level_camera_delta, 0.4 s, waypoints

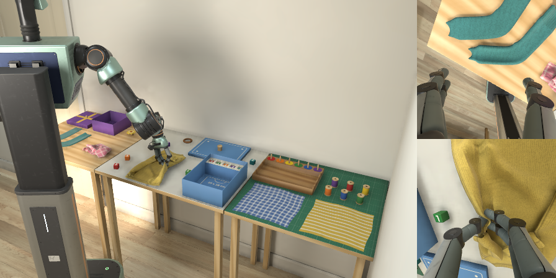R -221 979 1711, 22 97 -13, -84 25 47, 0, tips 0 -7 146, 12 4 148, -12 6 147. L -926 873 1963, 0 100 0, 100 0 3, 126, tips 0 75 145, 12 -74 147, -12 -74 147. Base. Camera 1819, 0 44 90, 100 0 0

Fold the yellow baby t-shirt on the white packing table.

R486502508491501484500t500527484i500478488m500480489 L500500500500500500500 B500500500
